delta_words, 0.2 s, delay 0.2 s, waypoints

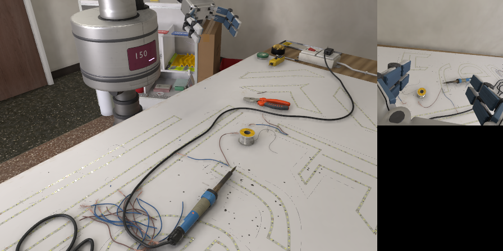R 86 257 854, 46 38 -80, -86 -3 -51, 120. Camera 585, 0 56 83, 100 1 0

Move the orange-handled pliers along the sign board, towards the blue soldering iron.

R right 73 down 22 away 69 tipaway 4 ccw 13 tipleft 2
